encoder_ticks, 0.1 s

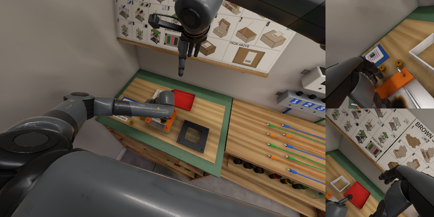R joints 96 44 -62 101 -111 94 -105, 503 49 453, 0 0 -100, 100 0 0, 96, tips 17 -13 122, 29 106 123, 6 107 125, -18 107 121. L joints 43 43 -75 102 35 -106 151, 500 199 70, 0 0 -100, -15 -99 0, 48, tips 17 -14 124, 26 -79 125, 6 -79 125, -13 -40 67. Torso joints 770. Base. Head 16 56. Camera 119 20 712, 54 15 -83, 28 -96 0
3136,2545,1346,3193,784,3113,848,96,17,-13,122,29,106,123,6,107,125,-18,107,121,2532,2540,1190,3205,2452,845,3764,48,17,-14,124,26,-79,125,6,-79,125,-13,-40,67,770,0,0,2048,2230,2685

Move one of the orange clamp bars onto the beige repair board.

3136,2545,1346,3194,784,3113,849,96,17,-13,122,29,106,124,6,107,125,-18,107,121,2529,2537,1186,3200,2447,849,3766,49,17,-15,123,26,-79,124,6,-79,125,-13,-40,67,770,0,0,2048,2230,2685
